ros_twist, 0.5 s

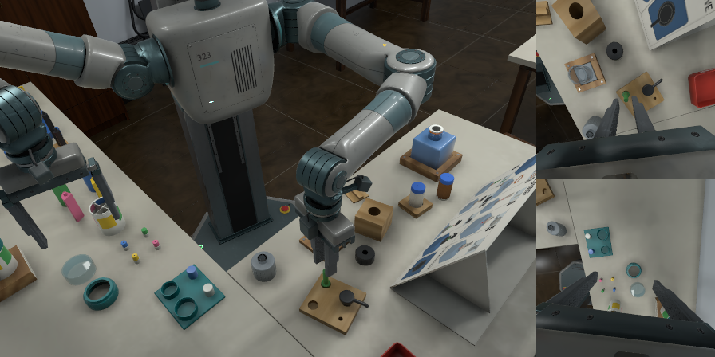R 438 -455 258, 0 0 -100, 0 -100 0, 128. L 650 -35 89, 0 0 -100, 100 9 0, 30. Base. Camera 1116 -310 833, -70 26 -67, 44 89 -11

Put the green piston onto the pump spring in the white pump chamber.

right_twist: {linear: {x: 0.000, y: 0.000, z: 0.000}, angular: {x: 0.00, y: 0.00, z: 0.00}}
right_gripper: {position: 0.128}
left_twist: {linear: {x: 0.001, y: 0.001, z: -0.057}, angular: {x: 0.00, y: 0.00, z: 0.00}}
left_gripper: {position: 0.030}
cmd_vel: {linear: {x: 0.000, y: 0.000}, angular: {z: 0.000}}
